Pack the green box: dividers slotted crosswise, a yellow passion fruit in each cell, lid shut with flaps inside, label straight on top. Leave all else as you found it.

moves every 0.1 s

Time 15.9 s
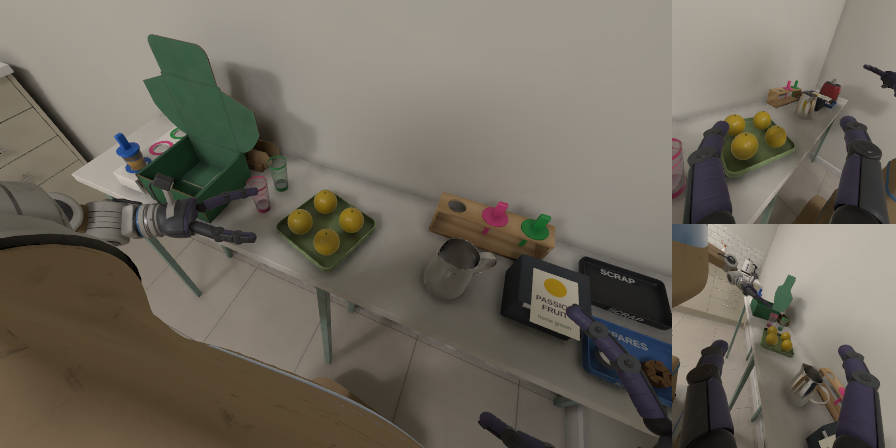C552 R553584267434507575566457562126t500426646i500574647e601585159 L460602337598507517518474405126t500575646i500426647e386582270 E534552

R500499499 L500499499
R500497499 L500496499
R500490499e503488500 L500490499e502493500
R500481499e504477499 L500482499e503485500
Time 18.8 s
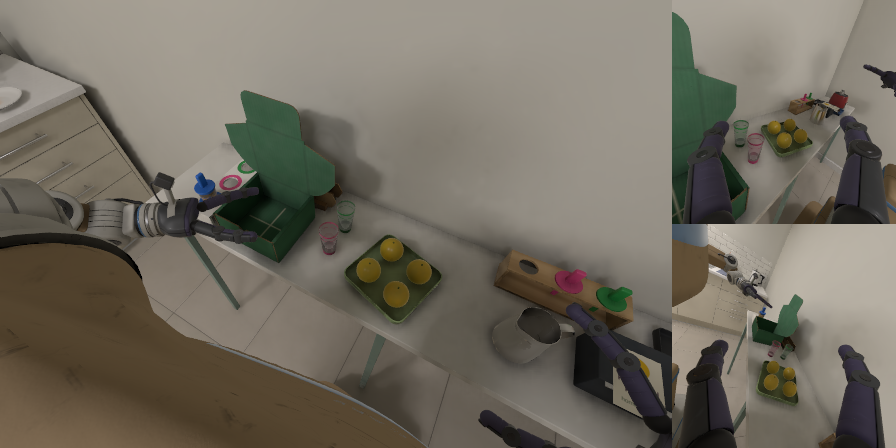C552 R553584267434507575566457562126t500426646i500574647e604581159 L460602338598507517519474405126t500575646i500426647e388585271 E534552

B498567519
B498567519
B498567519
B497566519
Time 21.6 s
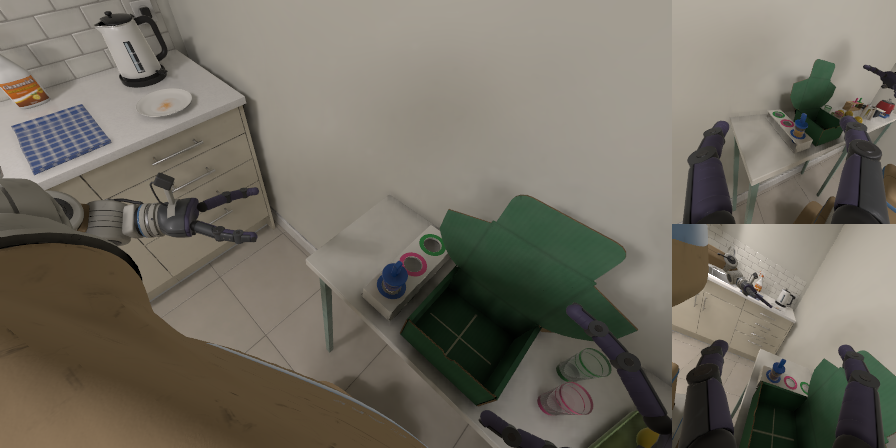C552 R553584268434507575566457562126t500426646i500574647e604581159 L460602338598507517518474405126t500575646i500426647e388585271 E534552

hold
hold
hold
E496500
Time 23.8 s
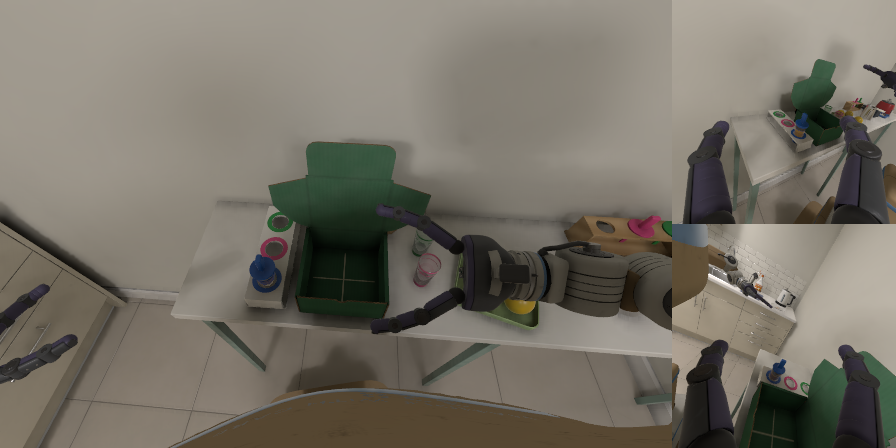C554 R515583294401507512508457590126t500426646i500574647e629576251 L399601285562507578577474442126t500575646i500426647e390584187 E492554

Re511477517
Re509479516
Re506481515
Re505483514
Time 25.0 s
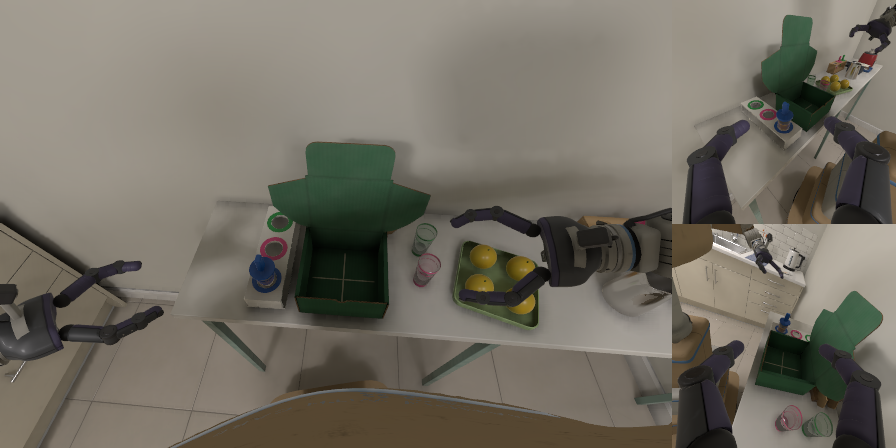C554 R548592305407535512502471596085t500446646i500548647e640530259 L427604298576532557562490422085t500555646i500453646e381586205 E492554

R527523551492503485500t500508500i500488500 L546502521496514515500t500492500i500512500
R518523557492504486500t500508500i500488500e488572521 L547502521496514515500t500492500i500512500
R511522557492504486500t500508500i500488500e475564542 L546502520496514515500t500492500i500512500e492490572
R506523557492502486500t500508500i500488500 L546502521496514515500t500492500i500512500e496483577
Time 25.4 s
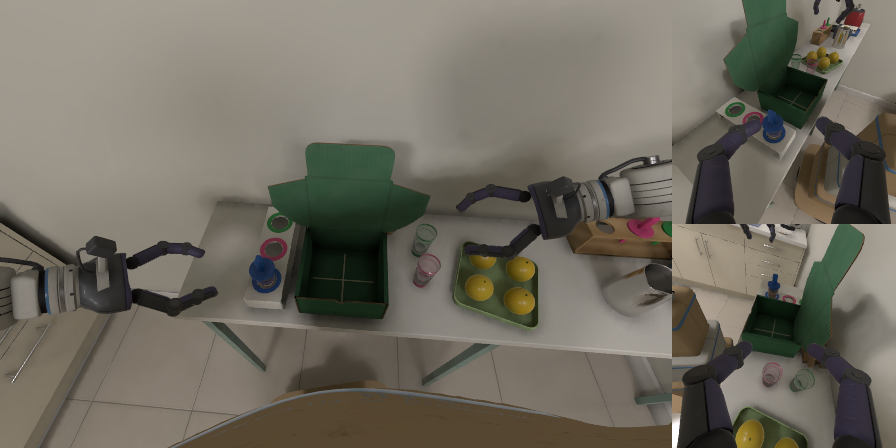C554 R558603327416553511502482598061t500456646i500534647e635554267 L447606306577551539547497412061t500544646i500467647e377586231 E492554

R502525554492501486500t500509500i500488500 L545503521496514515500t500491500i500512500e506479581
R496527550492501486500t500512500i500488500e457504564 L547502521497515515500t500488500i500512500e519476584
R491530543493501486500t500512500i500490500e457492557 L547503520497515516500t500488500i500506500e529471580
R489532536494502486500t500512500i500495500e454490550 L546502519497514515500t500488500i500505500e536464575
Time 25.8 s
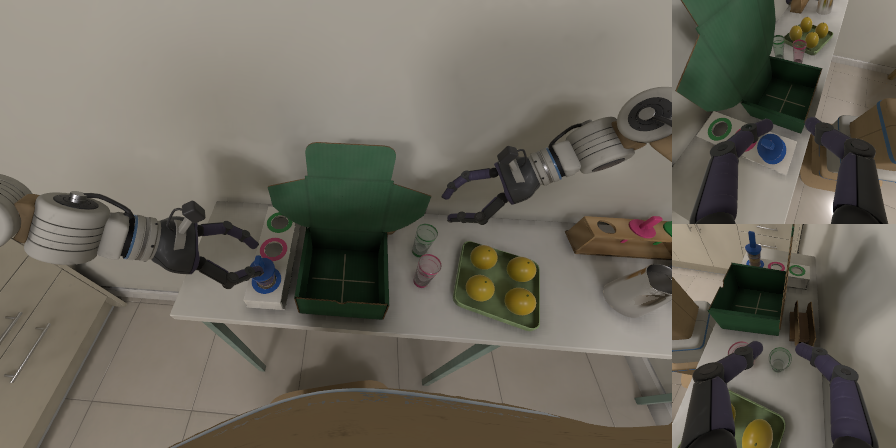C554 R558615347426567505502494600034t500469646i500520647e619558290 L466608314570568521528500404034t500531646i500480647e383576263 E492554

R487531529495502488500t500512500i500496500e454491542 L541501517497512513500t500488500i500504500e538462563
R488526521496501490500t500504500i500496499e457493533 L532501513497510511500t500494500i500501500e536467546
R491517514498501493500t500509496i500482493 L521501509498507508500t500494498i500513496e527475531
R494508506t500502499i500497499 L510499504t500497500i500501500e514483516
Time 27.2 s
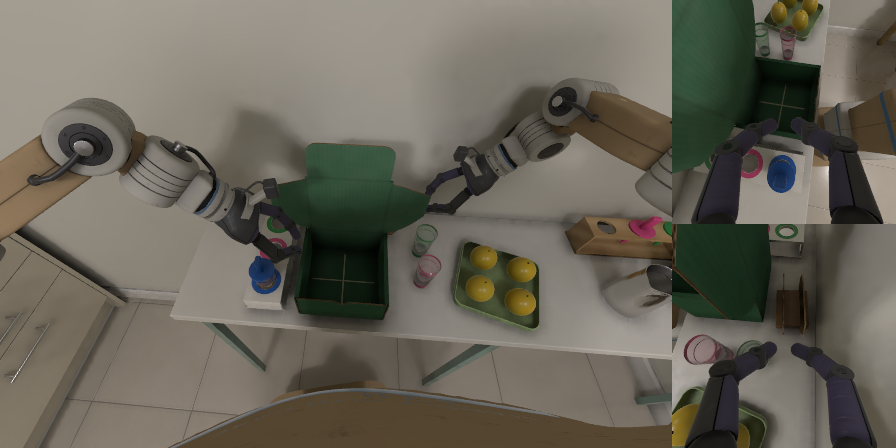C554 R553628358437578502503500600015t500484646i500516646e600555305 L481610321560580508513500401015t500516646i500484647e397562284 E492554

R498497495 L498498497
R498497495
hold
hold
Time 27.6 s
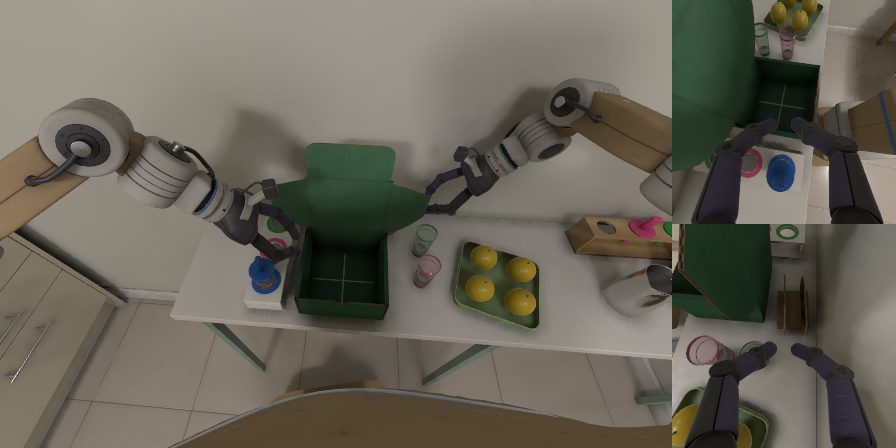C554 R553627357437578502503500600016t500484646i500516646e602555304 L480610321560580508513500401015t500516646i500484647e397562284 E492554

hold
R488509497t500502500i500498500
R478519498501499499500t500507498i500491497
R472527498501498498500t500502499i500497499
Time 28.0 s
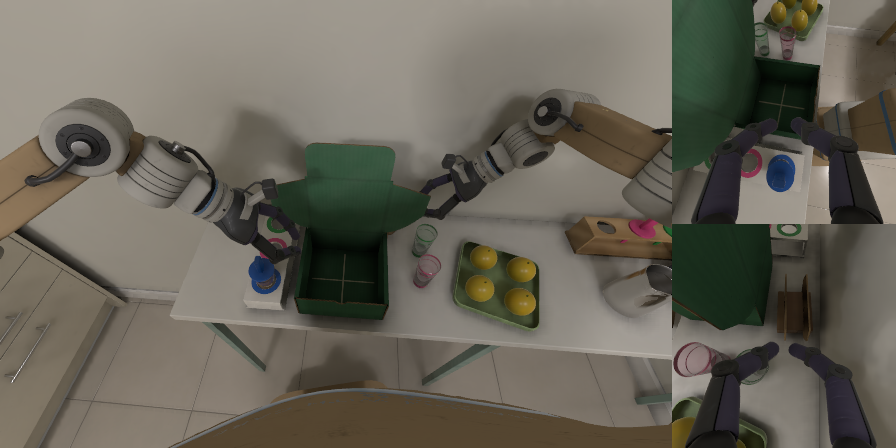C554 R547633357437578501502500600007t500488645i500511645e598558305 L480610321560580508513500401015t500516646i500484647e397562284 E492554

R474526499t500507497i500490496
R476527497t500497501i500504502
R480524498
R484519498i500506503
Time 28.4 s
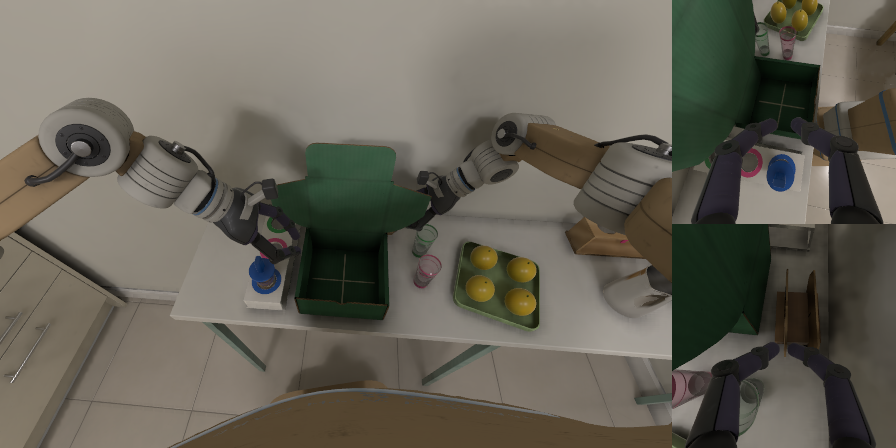C554 R539644358438579501501500600010t500486645i500513646e588563307 L480610321560580508513500401015t500516646i500484647e397561284 E492554

R487515498
R489512497
R489511497
R493506497
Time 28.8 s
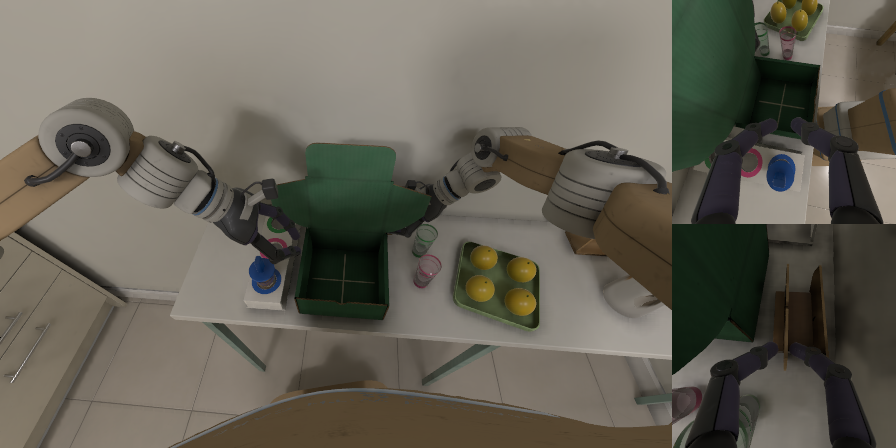C554 R534650358438579501501500600012t500485645i500514647e579565308 L480610321560580508513500401015t500516646i500484647e397561284 E492554

hold
hold
R500498497
hold
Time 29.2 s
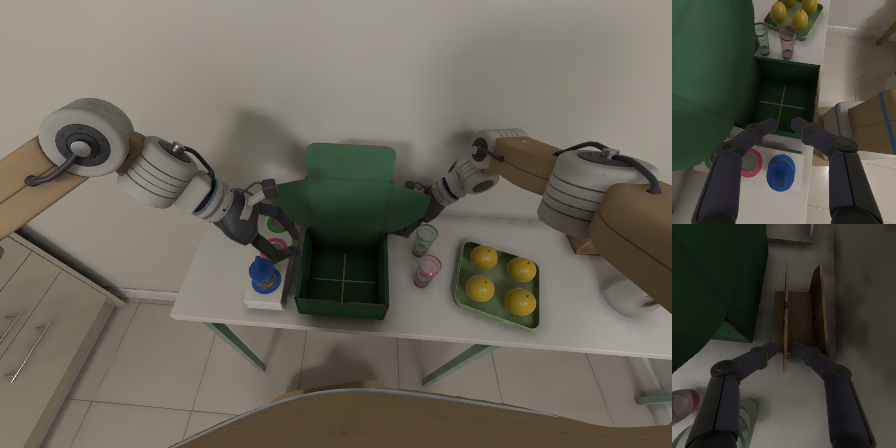C554 R534650358438579501501500600012t500485645i500514647e577565308 L480610321560580508513500401015t500516646i500484647e397562284 E492554

hold
hold
hold
R500497496
R501497495
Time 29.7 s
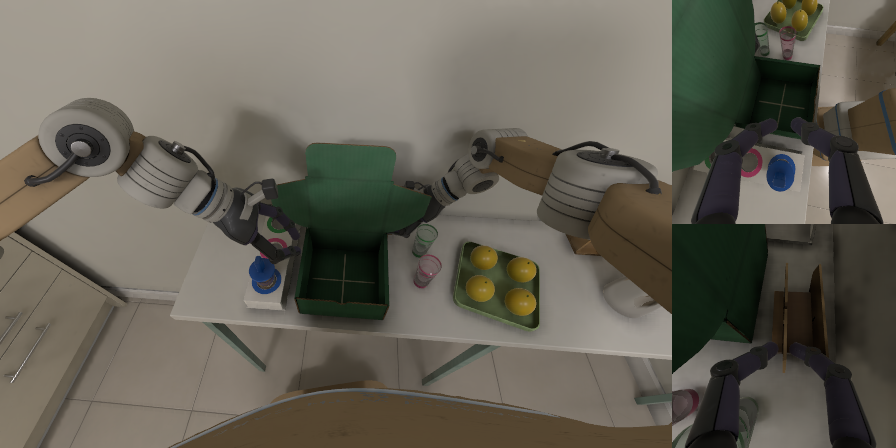C554 R534650358438579501501500600012t500485645i500514647e577565308 L480610321560580508513500401015t500516646i500484647e397562284 E492554

hold
R500497496
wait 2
Rt500504501i500495500
hold
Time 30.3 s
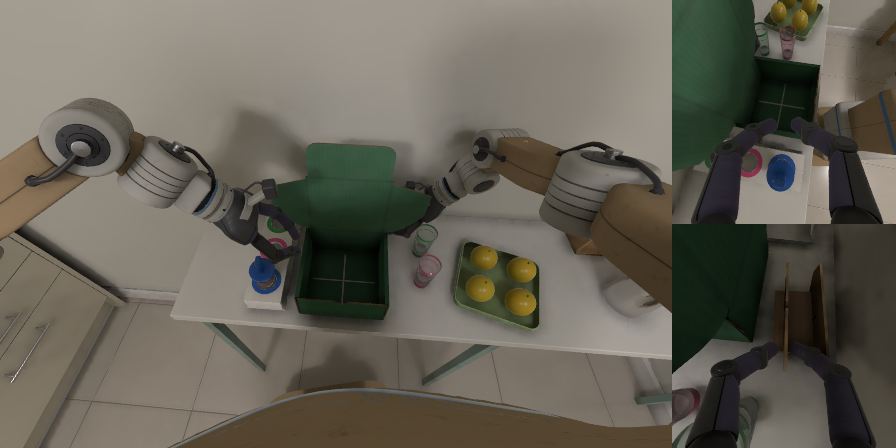C554 R534650358438579501501500600011t500486646i500513647e578565308 L480610321560580508513500401015t500516646i500484647e397562284 E492554

Rt500505500i500495500
Rt500506500i500495500
Rt500506500i500495500
Rt500502499i500497498
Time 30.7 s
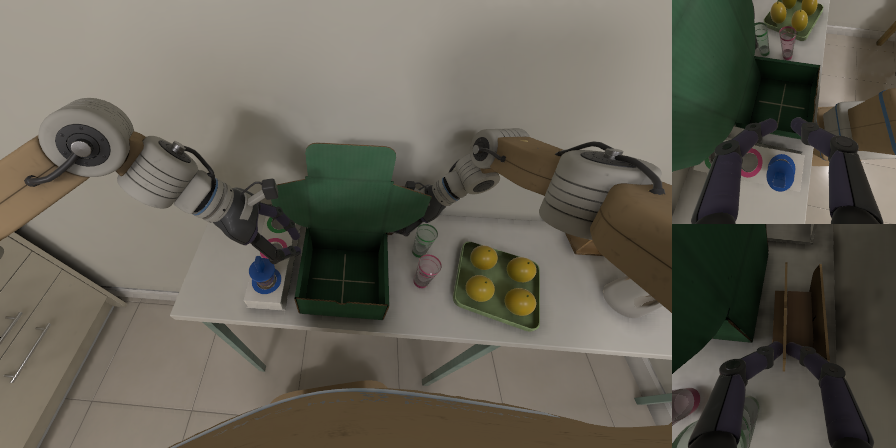C554 R534650358438579501501500600000t500492647i500509647e578565308 L480610321560580508513500401015t500516646i500484647e397562284 E492554

Rt500505496i500489494
Rt500510494i500482491
R499498495t500512494i500482491
R499497493
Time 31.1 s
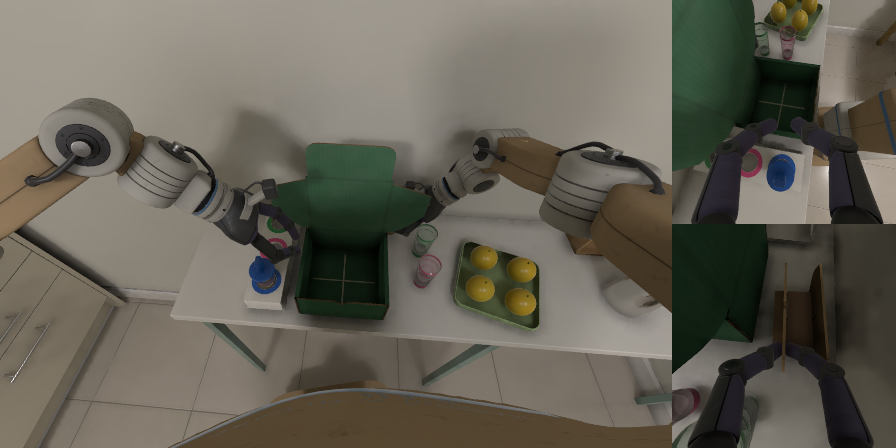C554 R534650358438579501501500600000t500492645i500507646e578565308 L480610321560580508513500401015t500516646i500484647e397562284 E492554

R499497491
R500497490
R500498490
R499497491
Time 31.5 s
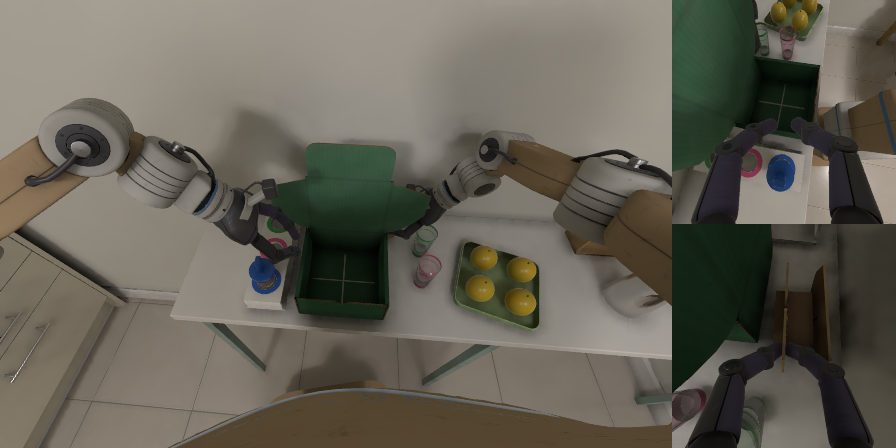C554 R534650355438579501501499600000t500492645i500507646e584567306 L480610321560580508513500401015t500516646i500484647e397562284 E492554

R499497493
R499497495
hold
hold
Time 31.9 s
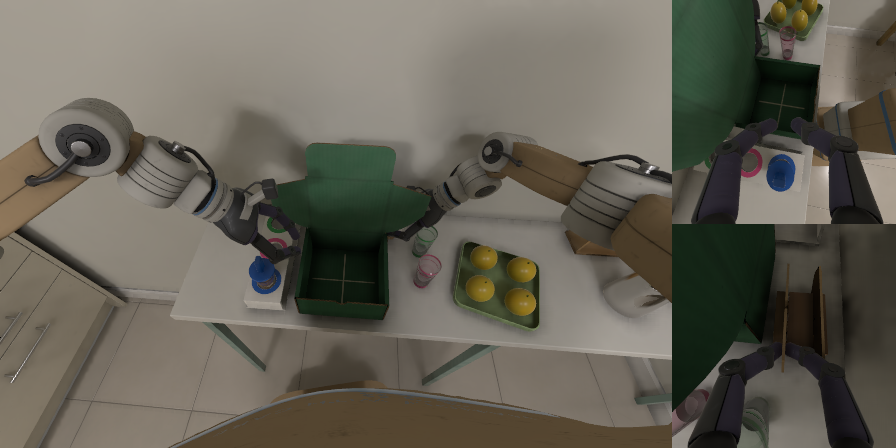C554 R534650354438579501501500600000t500492645i500507646e586568305 L480610321560580508513500401015t500516646i500484647e397562284 E492554

hold
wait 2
R499498498
hold
hold
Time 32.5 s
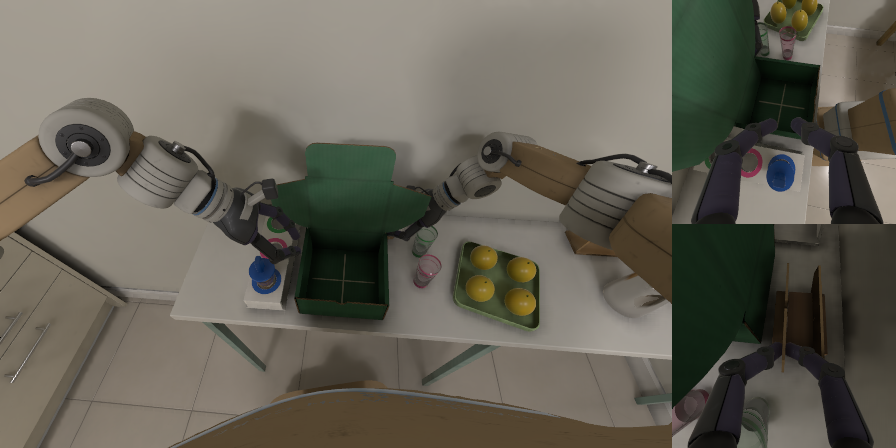C554 R534650354438579501501500600000t500492645i500507646e585568305 L480610321560580508513500401015t500516646i500484647e397562284 E492554

hold
R504487498 Lt500506500i500494500
R510475498 L500499498500500501500t500507500i500493500
R522467500
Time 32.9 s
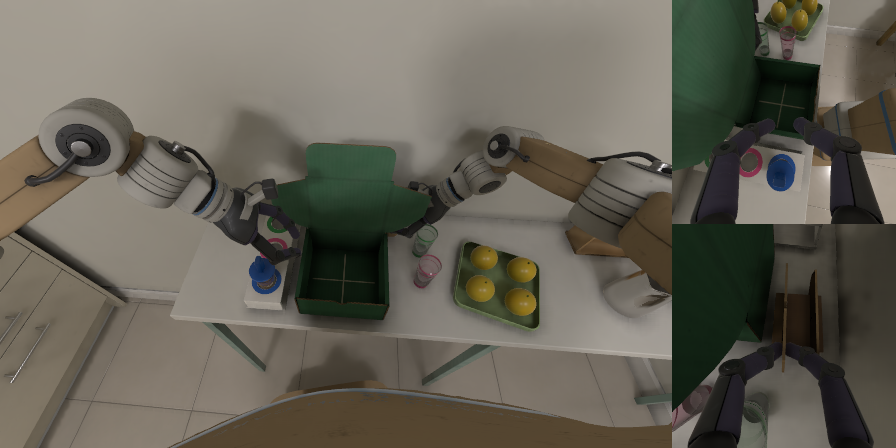C554 R536646355438579501501499600000t500492645i500507646e590566305 L481610320560580508513500401024t500521646i500480647e397561284 E492554

R532465500 L500499498
R541466500
R547469499
R552471496e521474500
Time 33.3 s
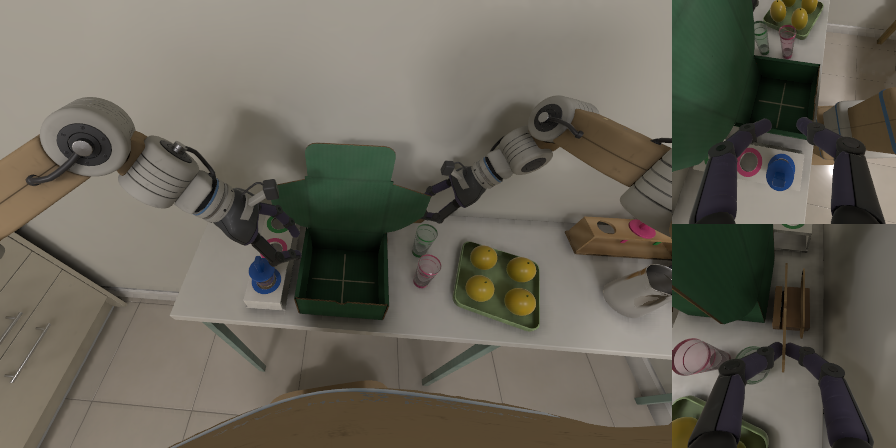C554 R552633356438579502502499600000t500492645i500507646e600559303 L480610320559580508513500401029t500523646i500478647e397561284 E492554

R555473493e522472497
R557477488e523473494
R555481482e524477489
R540485465500498500500e538485473
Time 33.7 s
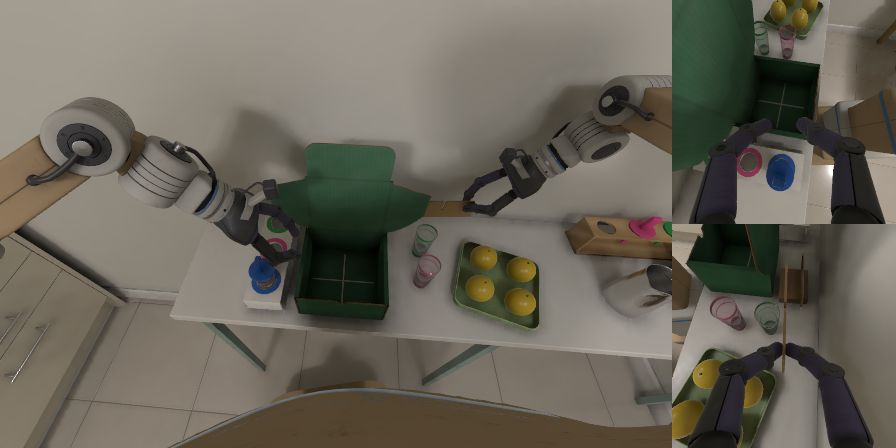C554 R576624352438579502502499600000t500493645i500507646e612548299 L480610320559580508513500401029t500523646i500478647e397561284 E492554

R521487449e548493456
R499489438500497499500e546496448
R481490439500496500500e533498457
R461493451500495500500
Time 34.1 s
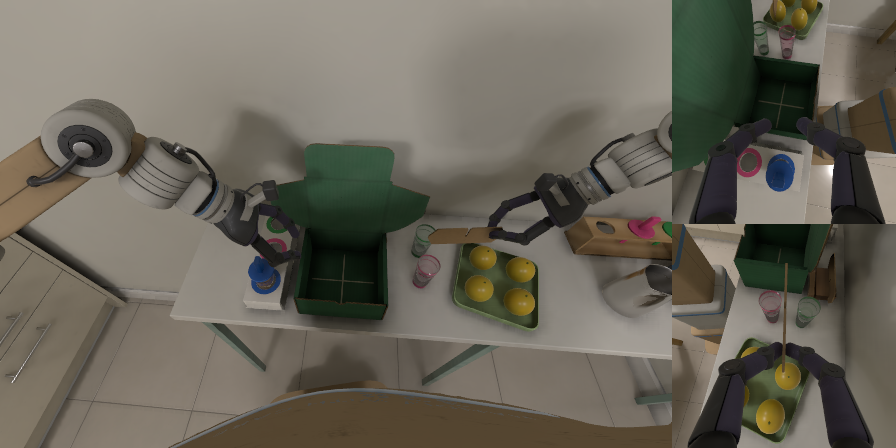C554 R578620330439579499498499600000t500493645i500507646e630546279 L480610321559580508513500401029t500523646i500478647e396562284 E492554

R447494470500496500500
R436496486499496501500
R433497496499496501500
R434497500500496501500
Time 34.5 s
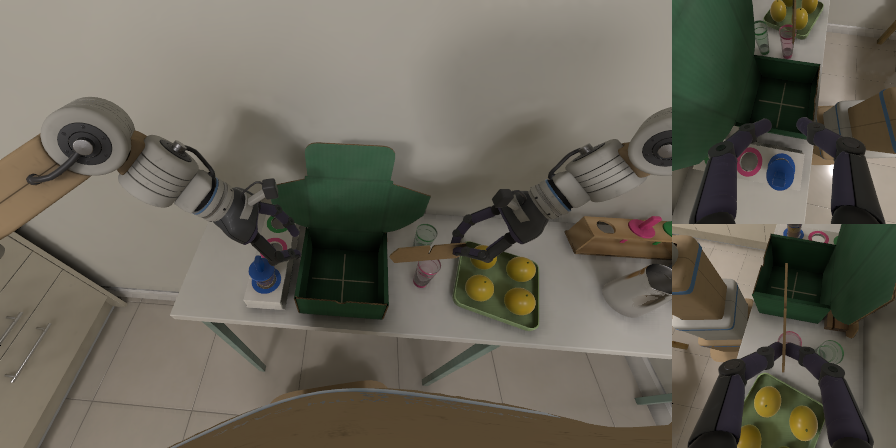C554 R558618323439579496493500600000t500493645i500507646e628549282 L480610321559580508513500401029t500523646i500478647e397561284 E492554

R435497500501497500500
R437498499501497500500e465512534
R437500500e461511533
R442502501
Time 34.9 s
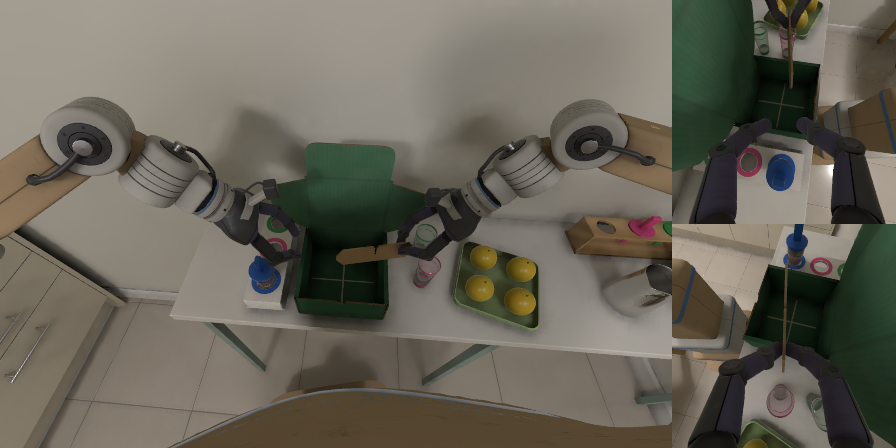C554 R529619323439579493488499599000t500493645i500507646e614555296 L480610321559580508513500401029t500523646i500478647e397561284 E492554

R446504500500500501500
R457504499
R467503499
R481501499
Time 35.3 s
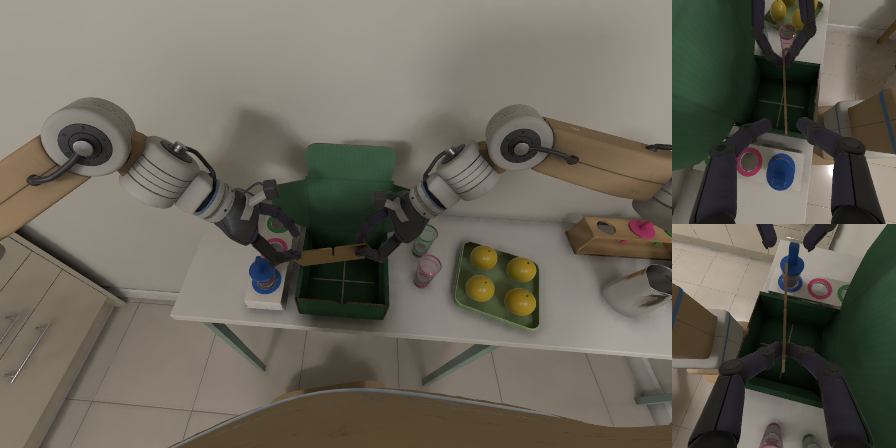C554 R510621324439579492487500599000t500493645i500507646e601559303 L480610320559580508513500401029t500523646i500478647e398561284 E492554

R492500499
hold
hold
hold
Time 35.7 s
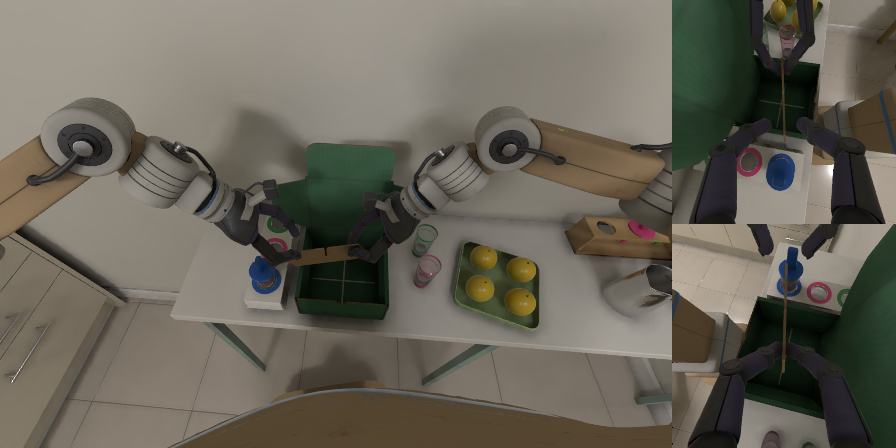C554 R508621324439579493488499599000t500493645i500507646e599560304 L480610321559580508513500401029t500523646i500478647e397561284 E492554

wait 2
R500499499
R501499500
L501498499
R500499499
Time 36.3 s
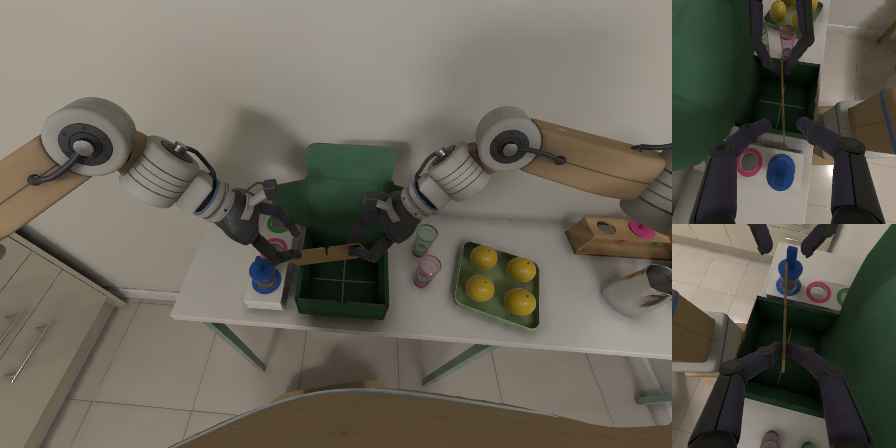C554 R508621324439579493488499599000t500493645i500507646e599560304 L481610321559580508513500401029t500523646i500478647e398561284 E492554

L500499499
L500501498t500495500i500505500
L505509499501501498500
L512518499502501497500t500495500i500505500
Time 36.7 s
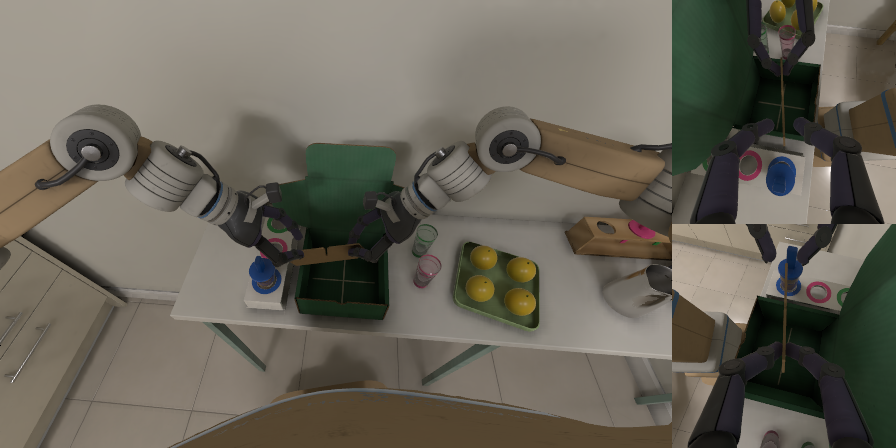C554 R508621324439579493488499599000t500493645i500507646e599560304 L482613321561579508512500401021t500519646i500481647e398563284 E492554

L514521500t500495500i500505500
L514518500501500499500t500495500i500505500
L510512500t500495500i500505500
L507508499t500495500i500505500
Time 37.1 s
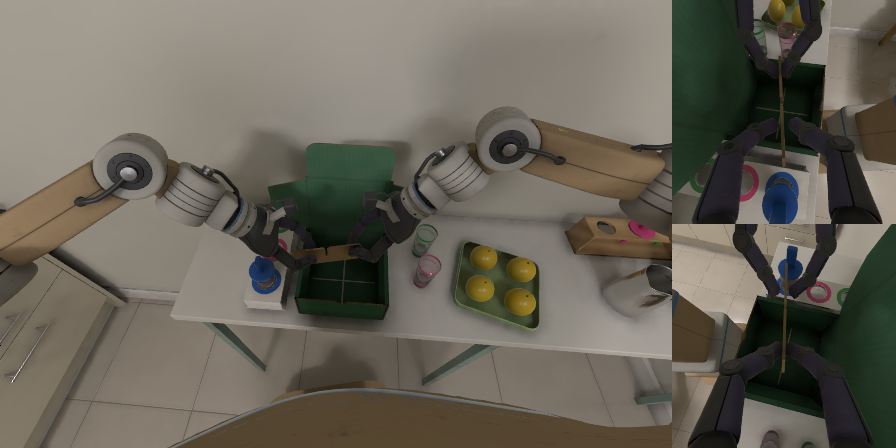C554 R508621324439579493488499599000t500493645i500507646e599560304 L487620321562578508512501401011t500514646i500486647e402568283 E492554

L504504499t500495500i500505500
L502502499t500495500i500506500
Lt500495500i500506500
Lt500498500i500503500
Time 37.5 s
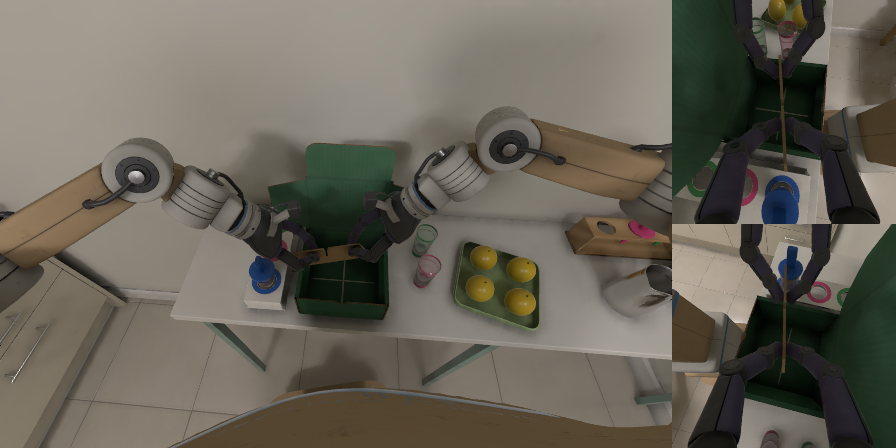C554 R508621324439579493488499599000t500493645i500507646e599560304 L488621321562578509512501401000t500508647i500491648e403569283 E492554

Lt500495497i500508496
Lt500491495i500515492
Lt500487493i500519489
Lt500488494i500518490
Rt500509496i500487495 Lt500487494i500518491
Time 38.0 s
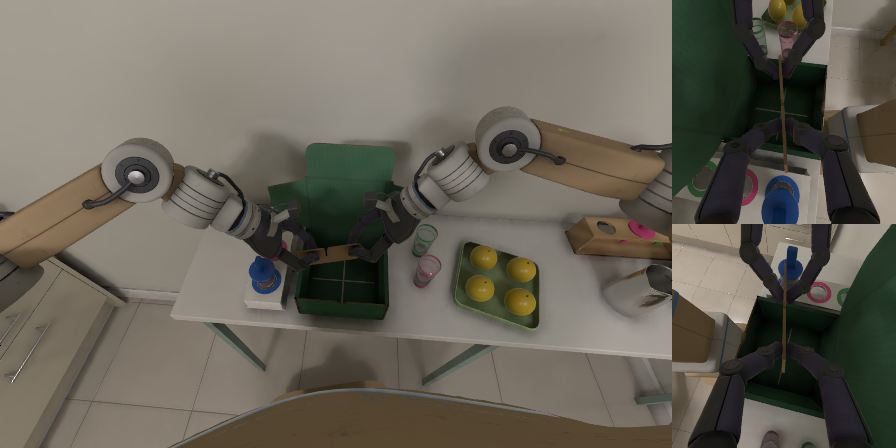C554 R508621324439579493488499599000t500493645i500507646e599560304 L488621322562578509512501401000t500507646i500493646e403569283 E492554

R500498499t500503499i500496499
R501497499t500499500i500501500
Rt500497500i500503500
R503495499t500495499i500505499
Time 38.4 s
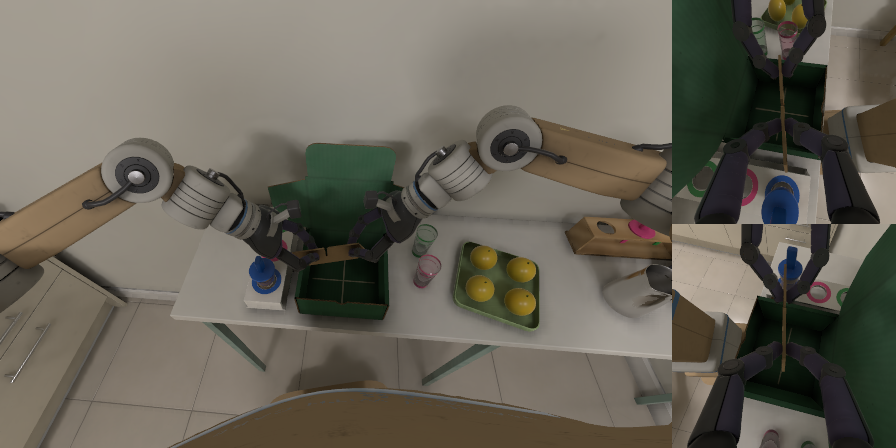C554 R508621324439579493488499599002t500490646i500509647e599560304 L488621321562578509512501401000t500507646i500493646e403569283 E492554

R510486499t500493500i500507500
R519477500
R534476500501501500500
R546481497501502500500
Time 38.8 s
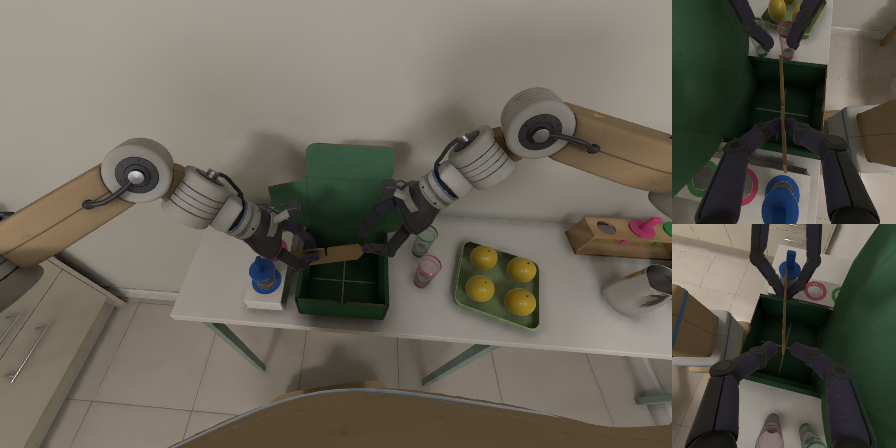C554 R517614324439579494488498599015t500484646i500515647e606556301 L488621321562578509512501401000t500507646i500493646e403569283 E492554

R555488495502504500500e543485472
R560494495502505500500e544485465 L500499498501499500500
R562497500502505500500 L498500497507493501500
R557497508503505500500 L496501495512486502500
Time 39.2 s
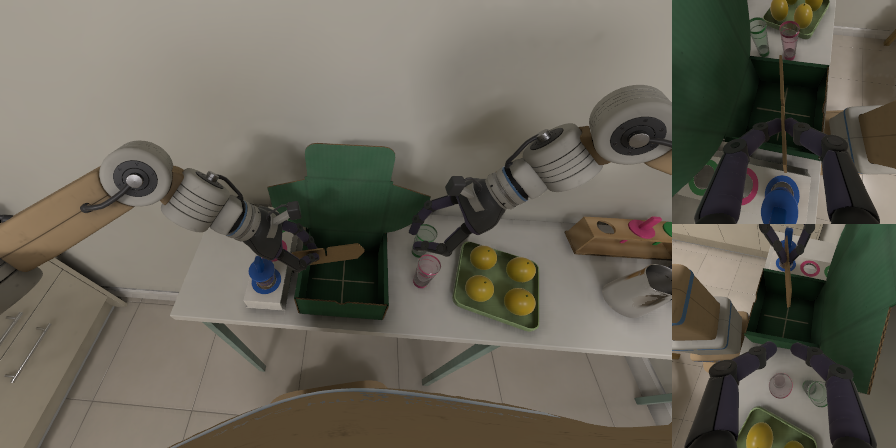C554 R540611324438579500495495600015t500483646i500516647e624550287 L488622321561578513516505401000t500507646i500493646e401570282 E492554

R546497526503505500500 L494502494515482502500
R531498544503506499500 L494501494516482502500
R516499557503506499500 L494501495517482502500
R506501558503505499500 L495502496516482502500e497522479
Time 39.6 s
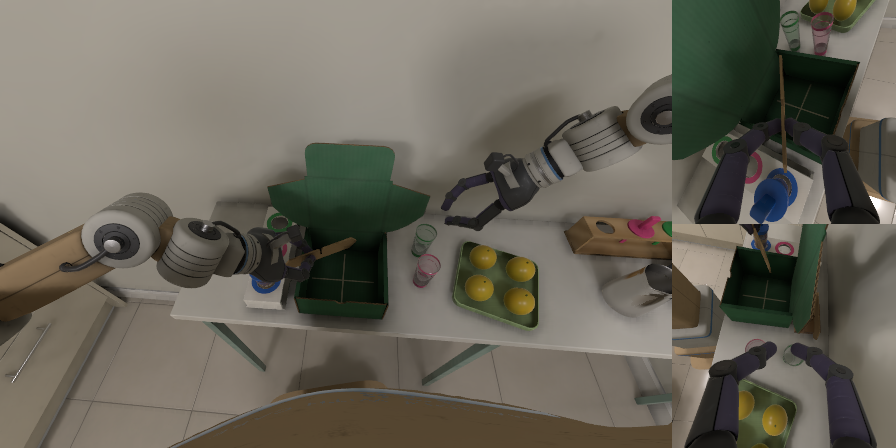C554 R555611341438578509503491600015t500483646i500516647e625548287 L486622321551574545539527412000t500507646i500493646e397578274 E492554

R500509544502504500500 L496501495513485502500e499520481
R496517529502504499500 L497500495511488501500e499515484
R495521520503504499500 L499500495510490501500e498506493
R494521516503503499500 L499500495509490501500e500492509
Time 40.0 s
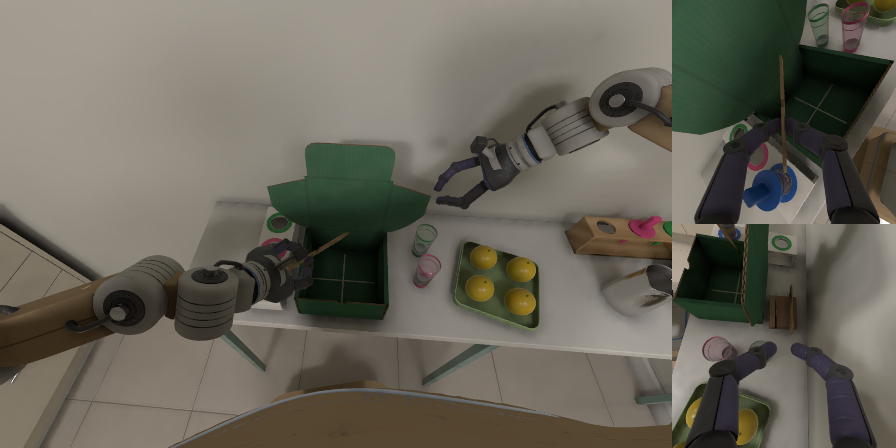C554 R556615354439578513507489599015t500483646i500516647e617551295 L485623320541567562552539424000t500507646i500493646e396584267 E492554

R494519512502503500500 L498499497508491501500e508477527
R493519507 L499499497507491500500
R493518503501502500500 L497501497507491500500e545459552
R493517502 L495503497507491501500e568457550
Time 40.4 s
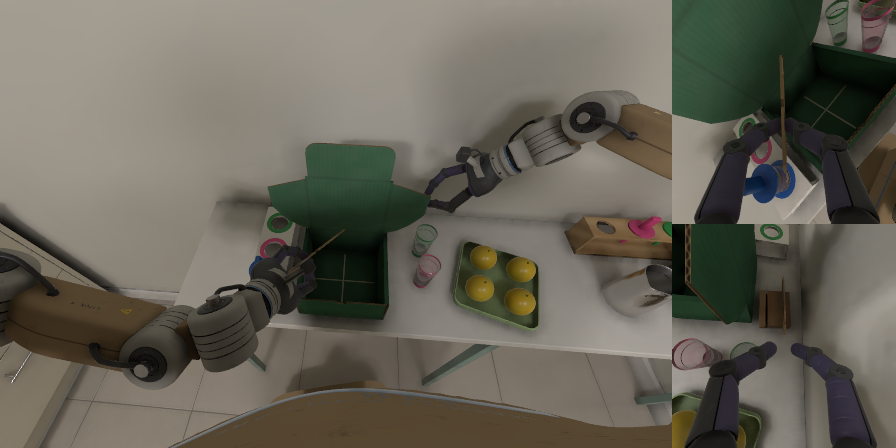C554 R553625359439578516511487599015t500483646i500516647e613555297 L485623318530560574561548437000t500507646i500493646e406572283 E492554

R489519503501501500500 L493501500506493502500e562466533
R484524504 L495498500e537483513
R480525504 Le509498501
R481521504
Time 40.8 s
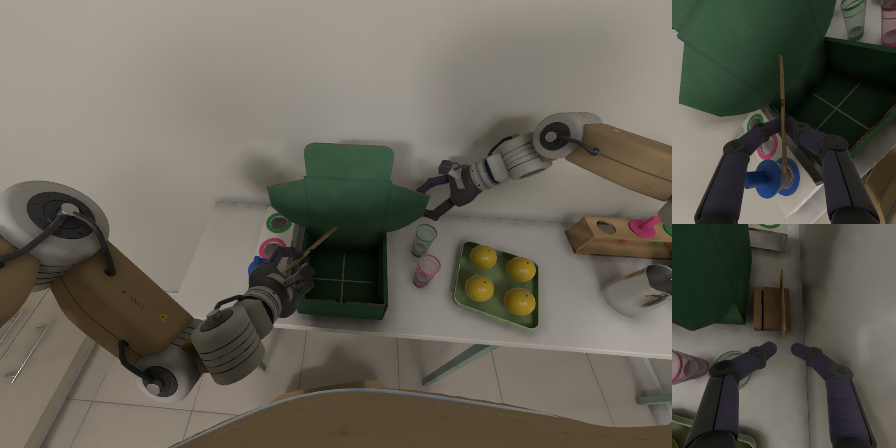C554 R547635361439577517511487598015t500483646i500516647e606560300 L482624319525556579564552443000t500507646i500493646e422562291 E492554

R487514502 L500498497
R494506500
R498501499
hold
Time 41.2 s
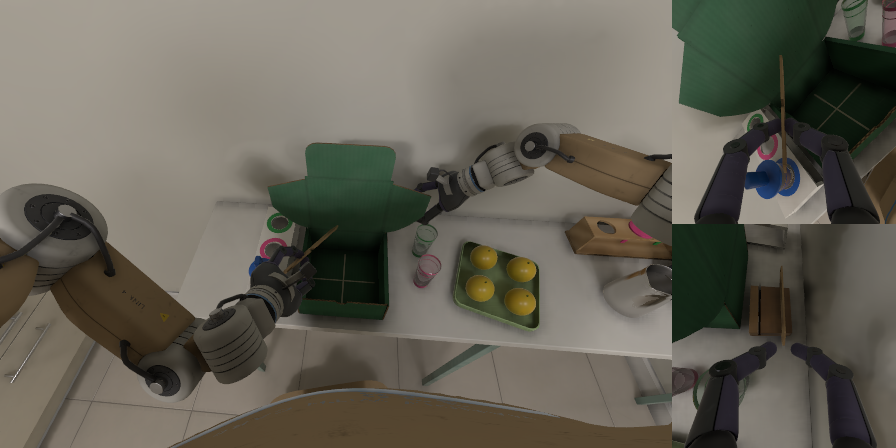C554 R544640362439578517511487598015t500483646i500516647e602562301 L483624319525556579564552443000t500507646i500493646e422563291 E492554

hold
hold
hold
R499498498
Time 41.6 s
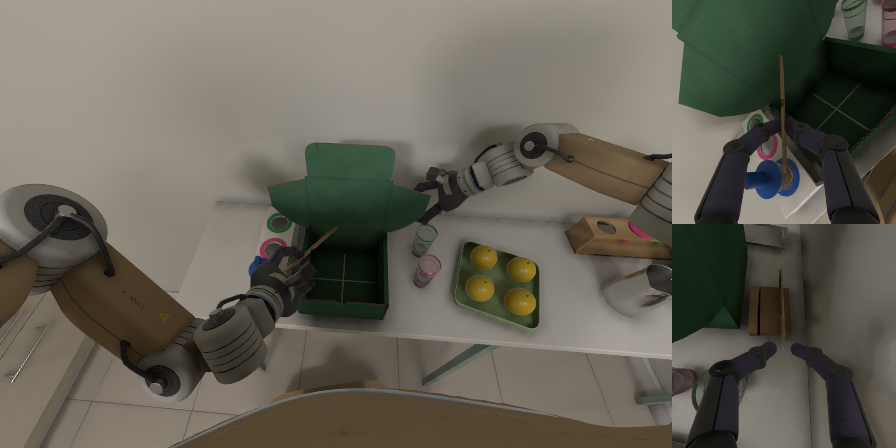C554 R544640363439578518511487598015t500483646i500516647e602562301 L483624319525556579564552443000t500507646i500493646e421563291 E492554

R499498498
R498497498
hold
R499498498
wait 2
R492507500t500502500i500497499
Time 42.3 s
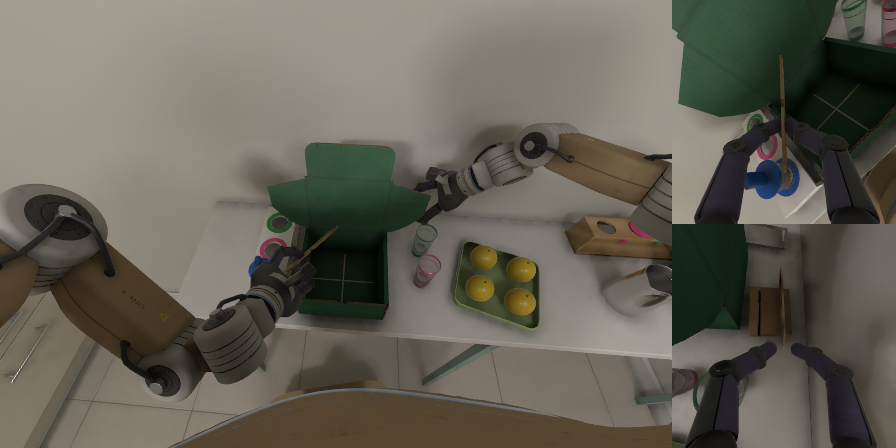C554 R544639362439578518511487598015t500483646i500516647e602562301 L483624319525556579564552443000t500507646i500493646e421563291 E492554

R485516502499499499500t500505498i500492497
R482518502499498499500t500502499i500496499
R485515502t500505498i500493497
R488513501t500498502i500504502
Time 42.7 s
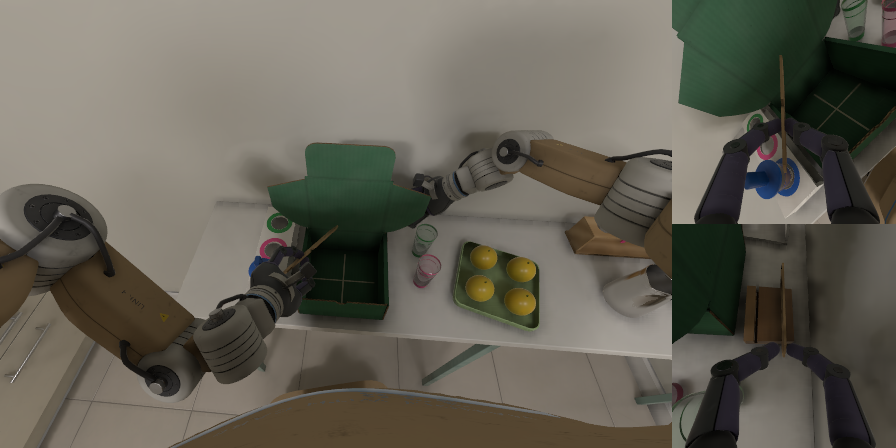C554 R538646364440578516509488599006t500487644i500510645e593565304 L483624319525556579564552443000t500507646i500493646e422563291 E492554

R489511500t500498502
R493506499
Rt500499500
hold
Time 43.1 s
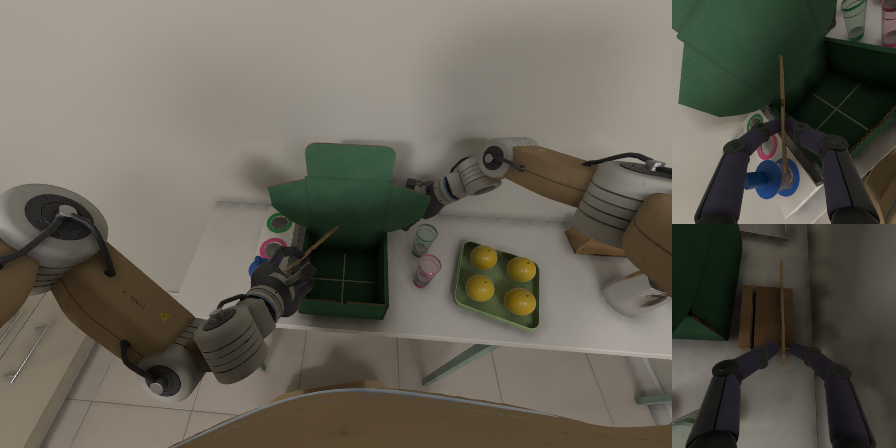C554 R536650365440578516510487599012t500485646i500514647e588567305 L483624319525556579564552443000t500507646i500493646e422563291 E492554

hold
R499498498t500505500i500495500
hold
Rt500505500i500495500
Rt500505500i500494500
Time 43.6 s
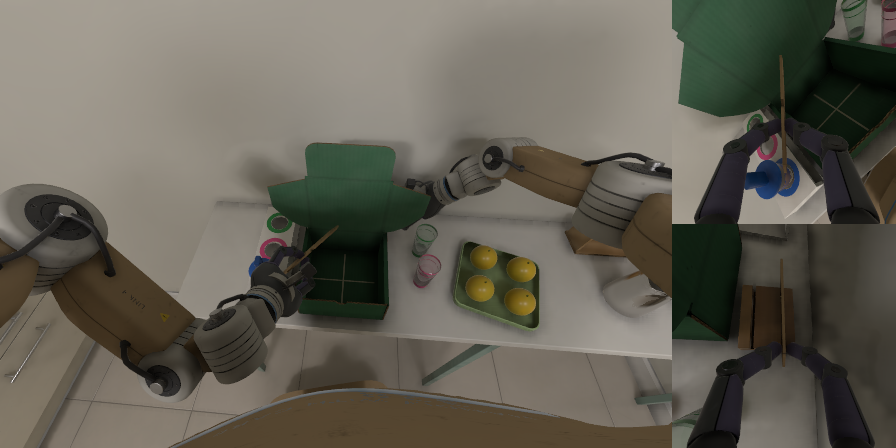C554 R536650365440578516510487599003t500490646i500510647e588567305 L483624319525556579564552443000t500507646i500493646e422563291 E492554

Rt500505500i500495500
Rt500502499i500495498
Rt500507496i500488494
Rt500511494i500482490
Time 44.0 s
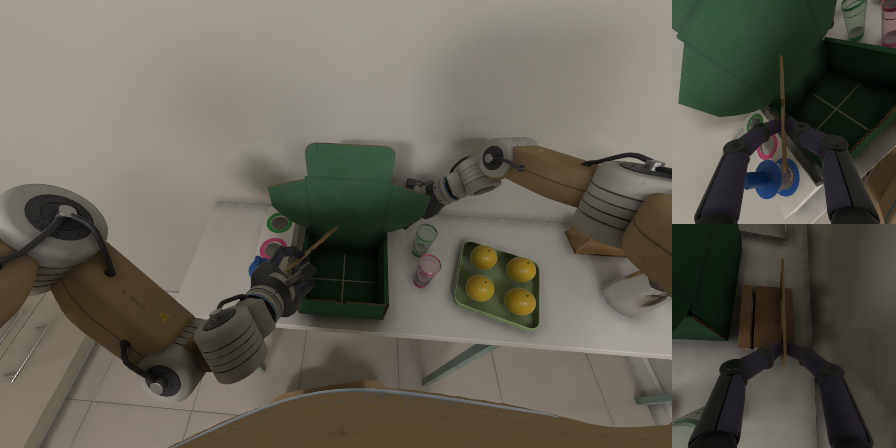C554 R536650365440578516510487599000t500492646i500507647e588567305 L483624319525556579564552443000t500507646i500493646e422563291 E492554

R502492497t500512493i500482490
R506480497t500513494i500482491
R515471497i500482491
R525467497e527481497
